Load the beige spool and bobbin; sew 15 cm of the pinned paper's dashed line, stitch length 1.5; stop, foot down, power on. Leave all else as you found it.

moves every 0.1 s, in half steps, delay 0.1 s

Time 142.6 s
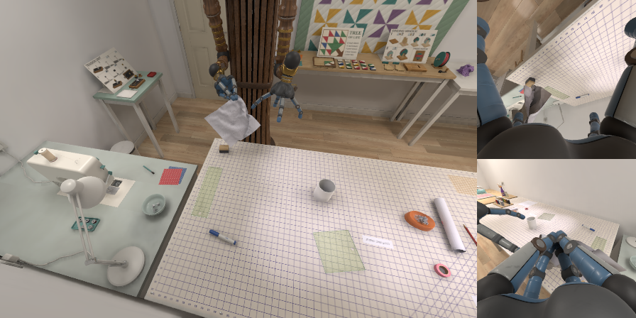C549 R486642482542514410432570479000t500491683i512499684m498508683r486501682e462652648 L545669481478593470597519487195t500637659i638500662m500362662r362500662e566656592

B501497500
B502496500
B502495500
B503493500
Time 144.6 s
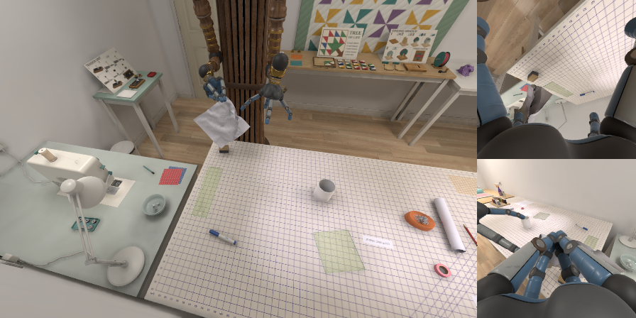C549 R470642479542514410432570479000t500491683i512499684m498508683r486501682e446652645 L530669478478593470597519487195t500637659i638500662m500362662r362500662e550656589

hold
B500499500
hold
B501498500
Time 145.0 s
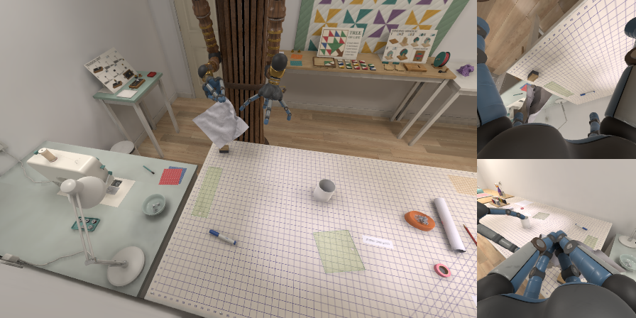C549 R469642479542514410432570479000t500491683i512499684m498508683r486501682e445652645 L529669478478593470597519487195t500637659i638500662m500362662r362500662e549656589

B501497500
B502495500
B502494500
B503494500
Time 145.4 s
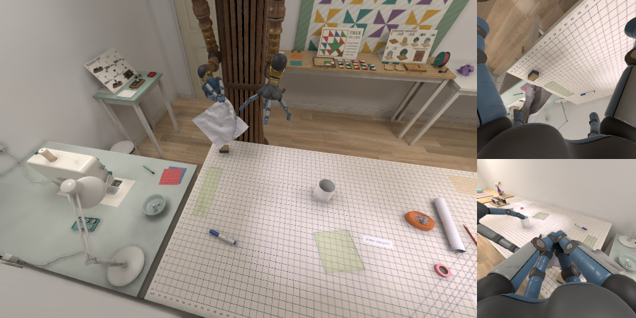C549 R468642479542514410432570479000t500491683i512499684m498508683r486501682e444652645 L528669478478593470597519487195t500637659i638500662m500362662r362500662e547656589

B503493500
B504492500
B504491500
B504491499
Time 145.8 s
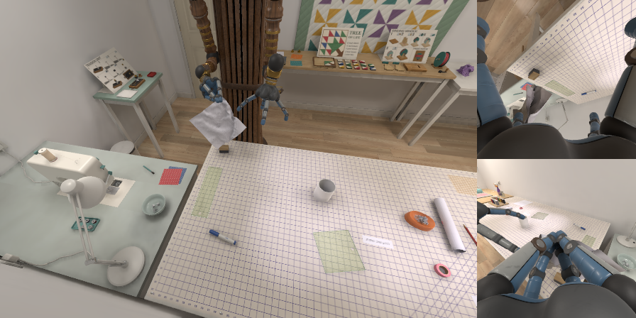C549 R465642478542514410432570479000t500491683i512499684m498508683r486501682e441652644 L524669477478593470597519487195t500637659i638500662m500362662r362500662e544656588

B504491499
B504491500
B504490500
B504490500
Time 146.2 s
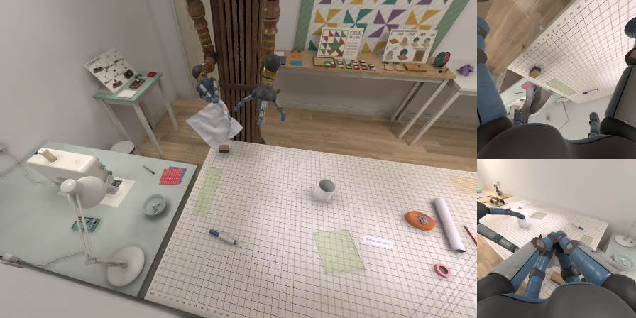C549 R460642477541514410432570479000t500491683i512499684m498508683r486501682e436652643 L519669476478593470597519486195t500637659i638500662m500362662r362500662e540656587

B504491500
B503492500
B503492500
B503493500
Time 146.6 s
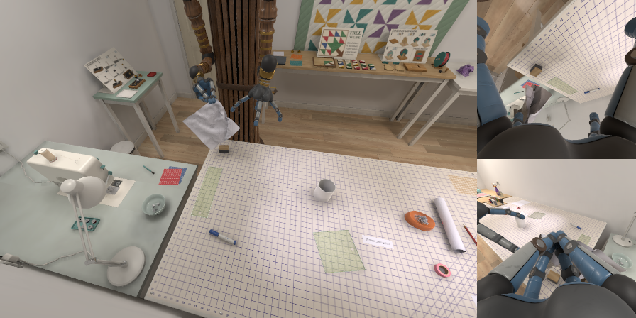C549 R456642477541514410432570479000t500491683i512499684m498508683r486501682e432652642 L515669475478593470597519486195t500637659i638500662m500362662r362500662e535656586

B503494500
B502495500
B502496500
B501497500
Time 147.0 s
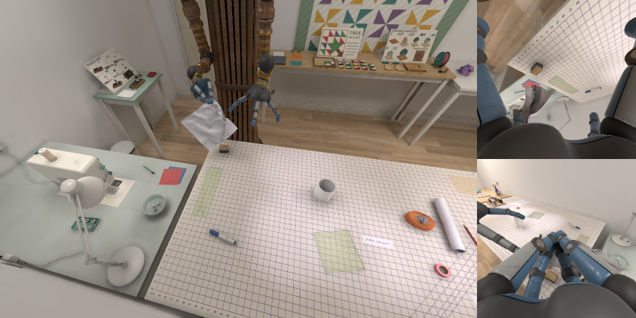C549 R453642476541514410432570479000t500491683i512499684m498508683r486501682e429652642 L512669475478593470597519486195t500637659i638500662m500362662r362500662e533656586

hold
hold
B501499500
B501498500
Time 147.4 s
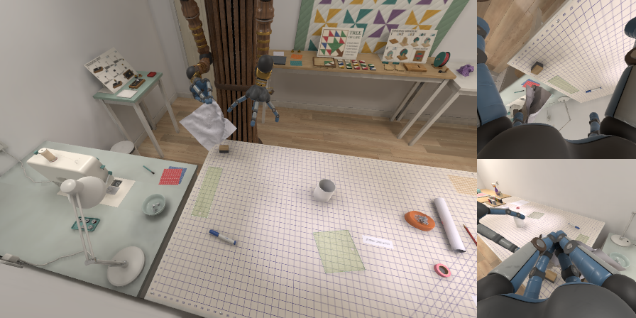C549 R452642476541514410432570479000t500491683i512499684m498508683r486501682e428652642 L511669475478593470597519486195t500637659i638500662m500362662r362500662e532656586

B502497500
B502496500
B502494500
B503493500
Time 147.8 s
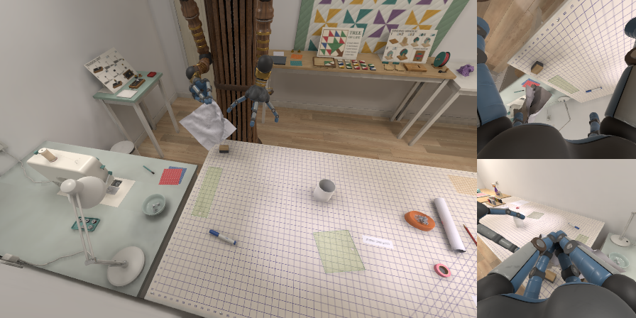C549 R451642475541514410432570479000t500491683i512499684m498508683r486501682e427652641 L510669474478593470597519486195t500637659i638500662m500362662r362500662e530656585

B504492500
B503492500
B503492500
B504491500
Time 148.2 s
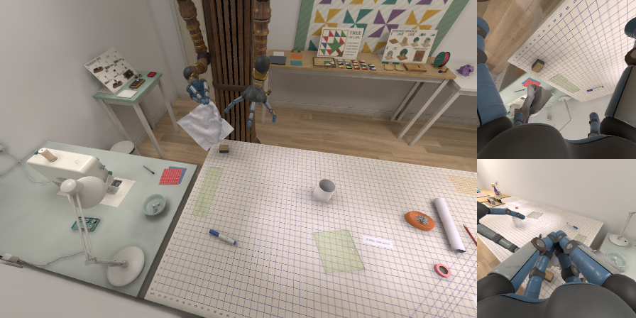C549 R447642475541514410432570479000t500491683i512499684m498508683r486501682e423652641 L507669474478593470597519486195t500637659i638500662m500362662r362500662e527656585

B505490500
B504490500
B504491500
B504491500
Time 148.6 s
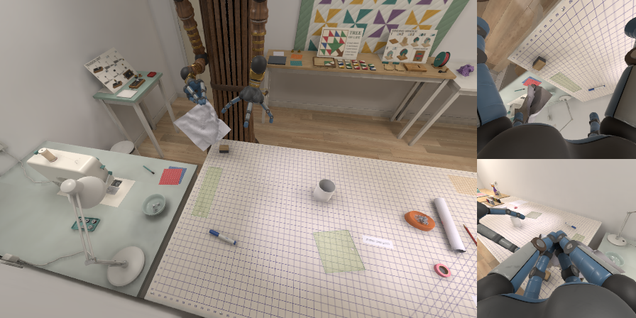C549 R443642474541514410432570479000t500491683i512499684m498508683r486501682e419652640 L502669473478593470597519486195t500637659i638500662m500362662r362500662e522656584

B504491500
B504491500
B503492500
B503493500
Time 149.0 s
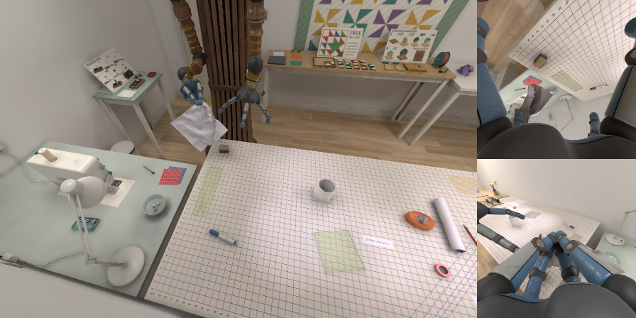C549 R439642473541514410432570479000t500491683i512499684m498508683r486501682e415652639 L498669472478593470597519486195t500637659i638500662m500362662r362500662e518656583

B503494500
B502495500
B501496500
hold
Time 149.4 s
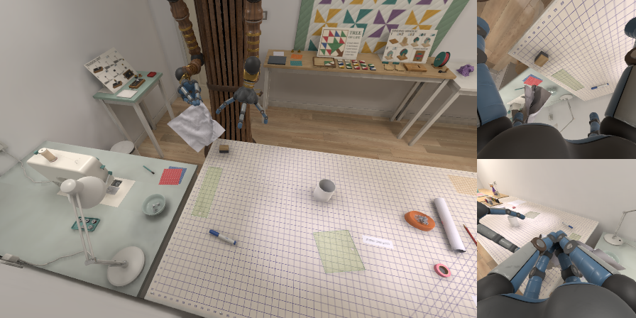C549 R436642473541514410432570479000t500491683i512499684m498508683r486501682e412652639 L495669471478593470597519486195t500637659i638500662m500362662r362500662e515656582

B501499500
hold
B501499500
B501498500
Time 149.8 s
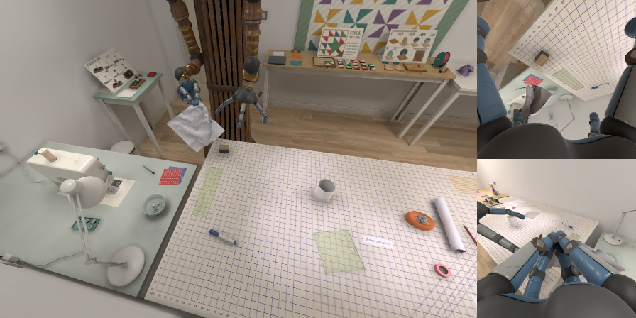C549 R435642473541514410432570479000t500491683i512499684m498508683r486501682e411652638 L494669471478593470597519486195t500637659i638500662m500362662r362500662e515656582

B501496500
B502495500
B503494500
B503493500
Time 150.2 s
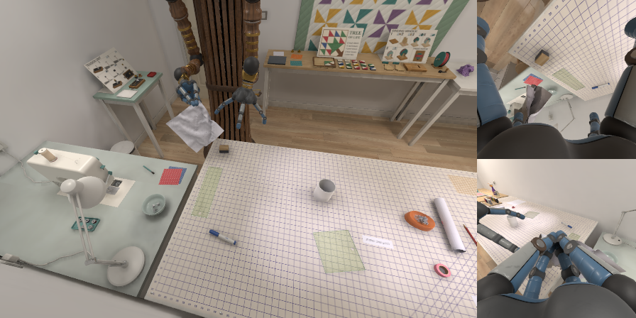C549 R434642472541514410432570479000t500491683i512499684m498508683r486501682e410652638 L493669471478593470597519486195t500637659i638500662m500362662r362500662e513656582

B503493500
B503492500
B504491500
B504491500
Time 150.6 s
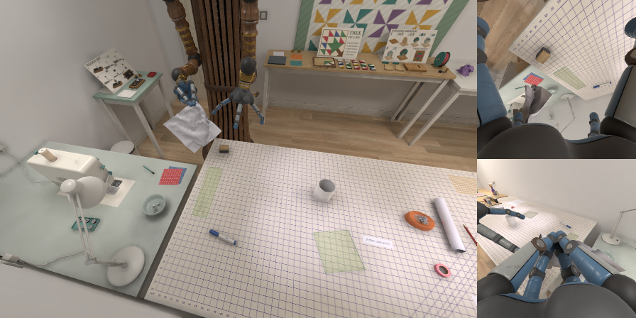C549 R430642471541514410432570479000t500491683i512499684m498508683r486501682e406652637 L489669470478593470597519486195t500637659i638500662m500362662r362500662e510656581

B504491499
B504490499
B504490500
B504491500
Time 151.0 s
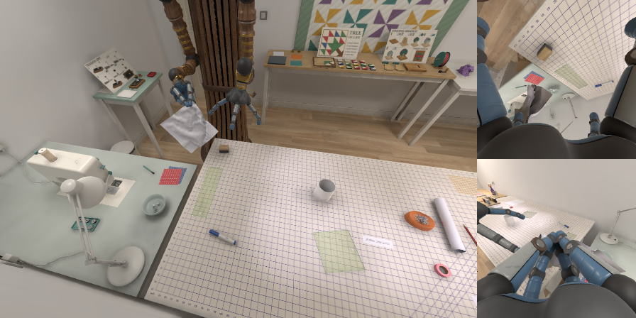C549 R425642471541514410432570479000t500491683i512499684m498508683r486501682e402652637 L485669469478593470597519486195t500637659i638500662m500362662r362500662e505656580

B504492500
B504492500
B503492500
B503493500
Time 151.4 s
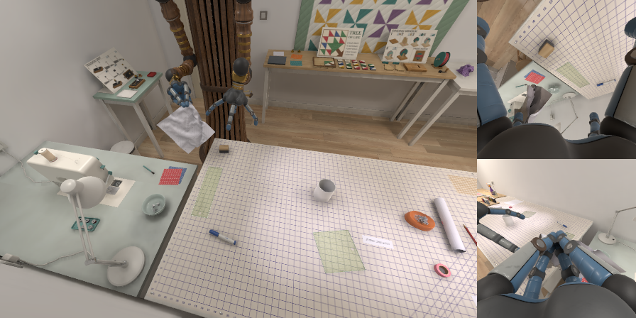C549 R421642470541514410432570479000t500491683i512499684m498508683r486501682e398652636 L481669469478593470597519486195t500637659i638500662m500362662r362500662e501656579

B502494500
B502496500
B502497500
B501498500
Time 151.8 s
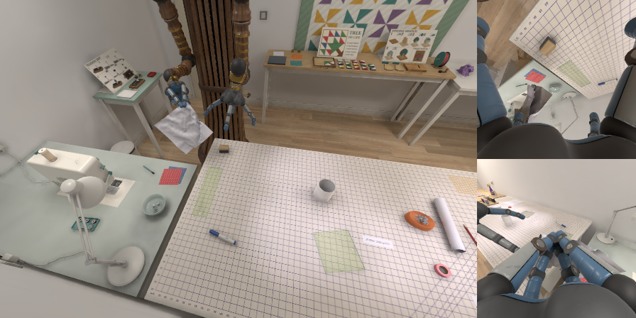C549 R418642469541514410432570479000t500491683i512499684m498508683r486501682e395652635 L478669468478593470597519486195t500637659i638500662m500362662r362500662e498656579

hold
B500499500
B501498500
B501497500
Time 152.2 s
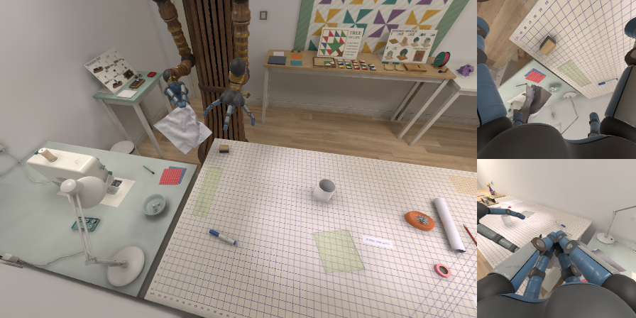C549 R418642469541514410432570479000t500491683i512499684m498508683r486501682e394652635 L477669468478593470597519486195t500637659i638500662m500362662r362500662e498656579

B502496500
B502495500
B503494500
B503493500
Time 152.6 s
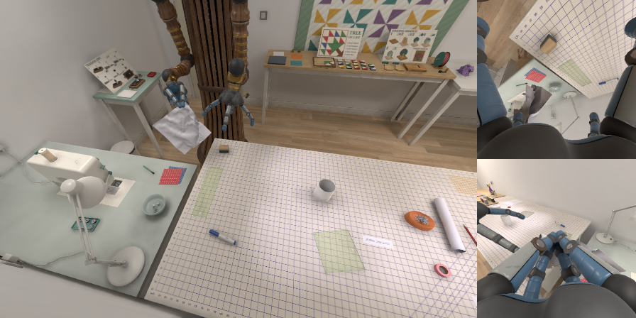C549 R416642469541514410432570479000t500491683i512499684m498508683r486501682e392652635 L475669468478593470597519486195t500637659i638500662m500362662r362500662e496656579

B503492500
B503492500
B504491500
B504491500
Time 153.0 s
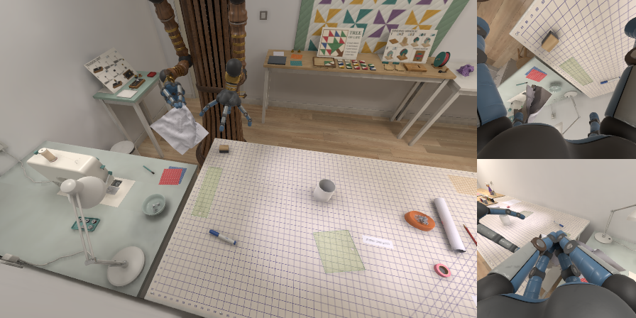C549 R413642468541514410432570479000t500491683i512499684m498508683r486501682e389652634 L472669467478593470597519486195t500637659i638500662m500362662r362500662e492656578

B504491500
B504490500
B505490500
B504491500
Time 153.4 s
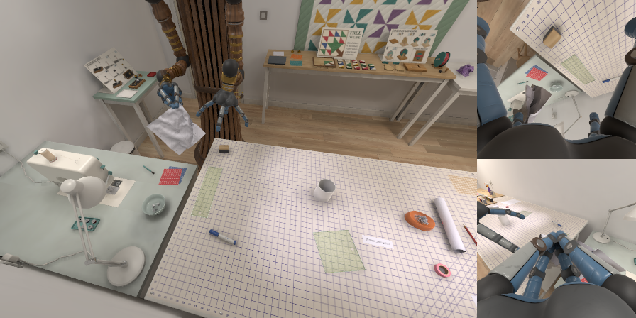C549 R408642467541514410432570479000t500491683i512499684m498508683r486501682e384652633 L467669466478593470597519486195t500637659i638500662m500362662r362500662e488656577

B504492500
B503492500
B503493500
B503494500
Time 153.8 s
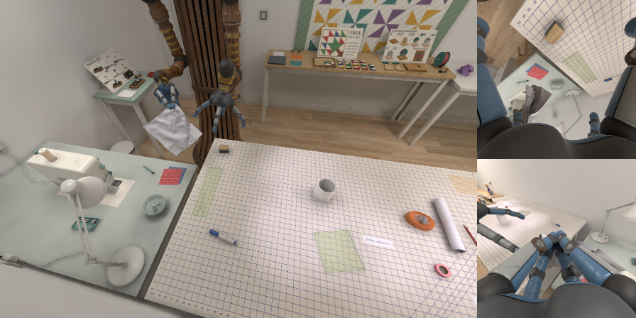C549 R404642467541514410432570479000t500491683i512499684m498508683r486501682e380652632 L463669465478593470597519486195t500637659i638500662m500362662r362500662e484656576

B503495500
B502496500
B501497500
hold
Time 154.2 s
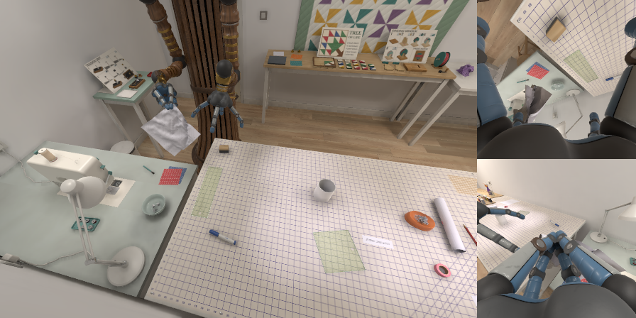C549 R401642466541514410432570479000t500491683i512499684m498508683r486501682e378652632 L461669465478593470597519486195t500637659i638500662m500362662r362500662e481656576

B500499500
B500499500
B501498500
B502497500
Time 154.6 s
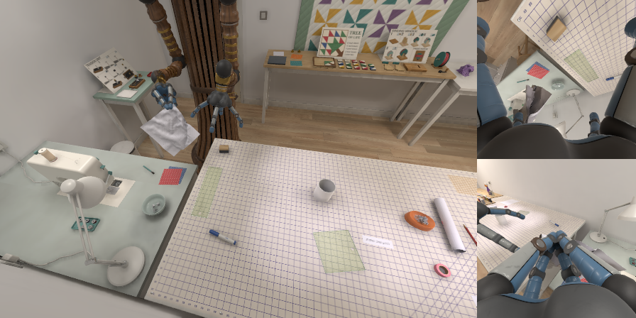C549 R401642466541514410432570479000t500491683i512499684m498508683r486501682e377652632 L460669465478593470597519486195t500637659i638500662m500362662r362500662e481656576

B502495500
B502494500
B503493500
B503493500
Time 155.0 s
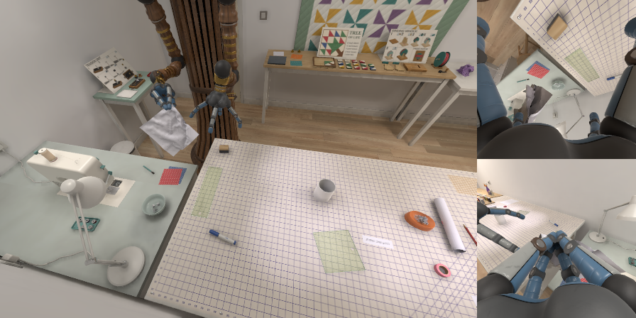C549 R399642465541514410432570479000t500491683i512499684m498508683r486501682e375652631 L458669464478593470597519486195t500637659i638500662m500362662r362500662e479656575

B503492500
B504492500
B504491500
B504491499
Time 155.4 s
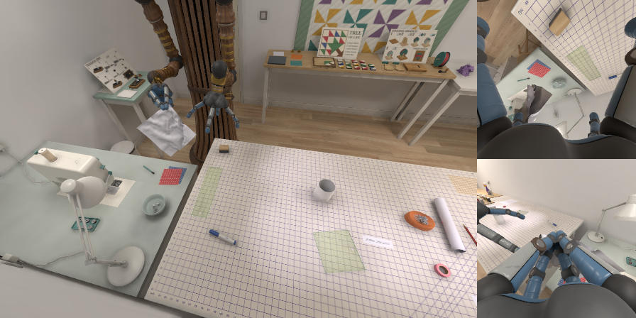C549 R395642465541514410432570479000t500491683i512499684m498508683r486501682e372652631 L455669464478593470597519486195t500637659i638500662m500362662r362500662e475656574

B504490499
B504490500
B504491501
B504491500
